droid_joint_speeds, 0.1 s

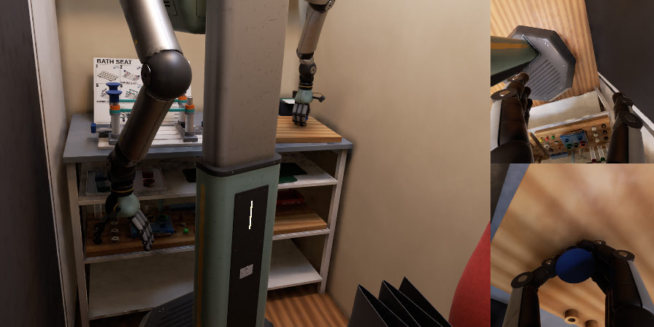R joints 64 76 -121 60 -36 18 -24, 314 -710 848, -1 -1 -100, -35 94 -1, 28, tips 0 -21 143, 23 20 145, 0 24 147, -23 20 145. L joints -48 1 1 95 0 -47 -131, 75 250 670, 0 2 -100, 66 75 2, 126, tips 0 76 145, 23 -74 147, 0 -74 147, -23 -74 147. Torso joints 911. Base. Camera -900 644 1301, 71 -61 -35, -63 -78 6

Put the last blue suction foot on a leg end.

[0.19, 0.16, 0.04, 0.17, -0.21, -0.10, -0.11, 0.91, 0.000, 0.000, 0.000, 0.000, 0.000, 0.000, 0.000, -0.010, -0.001, 0.000, 0.000, 0.000, 0.00, 0.00, 0.00, 0.00, 0.00, 0.00, 0.00, 0.00, 0.000, 0.000, 0.000, 0.000, 0.000, 0.000, 0.000, 0.000, 0.000, 0.000, 0.000, 0.000, 0.000, 0.000, 0.000, 0.00]
